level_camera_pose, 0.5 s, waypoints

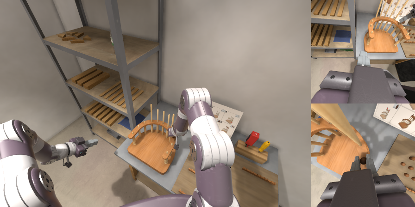R 119 780 526, -3 90 43, 100 0 8, 21. L -341 700 422, 53 57 63, 75 3 -66, 0. Base. Camera 1774, 0 69 73, 100 0 0
R530695382497590543600500508021 L415675356553557563575503434000 B500500500

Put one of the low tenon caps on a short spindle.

R530699382497590543600500508000
